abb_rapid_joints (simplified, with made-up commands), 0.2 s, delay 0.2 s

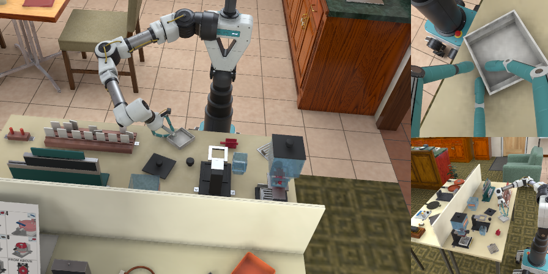R joints 68 61 -80 93 -70 87 -148, 406 -203 21, -41 40 -82, 90 2 -44, 19, tips 0 -16 200, 14 8 199, -13 8 200. Torso joints 292. Camera 1705 33 1357, -70 -4 -71, -12 99 6
MoveAbsJ [68.5,61.4,-80.2,93.5,-69.5,87.2,-147.7], v10, fine, tool0;
g_MoveTo 19.0;
Set_thumb [0.0,-16.1,199.5];
Set_index [13.9,7.8,199.4];
Set_middle [-13.5,8.0,199.6];
Set_torso [292.0];

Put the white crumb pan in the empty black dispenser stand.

MoveAbsJ [68.3,61.5,-80.2,93.6,-69.6,87.0,-147.7], v10, fine, tool0;
g_MoveTo 9.1;
Set_thumb [0.0,-10.8,199.5];
Set_index [9.8,5.7,199.4];
Set_middle [-8.5,5.0,199.6];
